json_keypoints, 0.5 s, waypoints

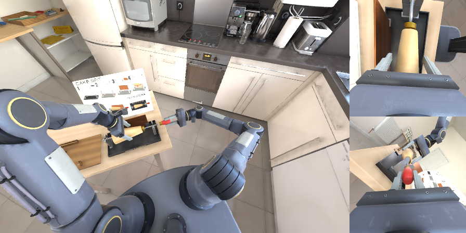R 451 -119 842, 0 100 0, 47 0 88, 29. L 451 112 853, -1 -34 -94, -100 0 1, 85. Base. Camera 42 -26 1474, 55 -20 -81, -34 -94 0
{"right": {"points": [450.8, -238.6, 841.5, 439.7, -118.6, 819.9, 462.5, -118.6, 863.1]}, "left": {"points": [452.3, 152.3, 965.7, 398.3, 112.1, 853.3, 503.4, 111.7, 852.1]}, "base": [0.0, 0.0, 0.000]}

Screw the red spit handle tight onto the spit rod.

{"right": {"points": [450.4, -235.8, 841.1, 441.0, -115.7, 822.4, 460.8, -115.8, 859.9]}, "left": {"points": [451.2, 147.1, 951.6, 397.3, 106.9, 839.1, 502.5, 106.4, 838.1]}, "base": [0.0, -0.1, 0.000]}
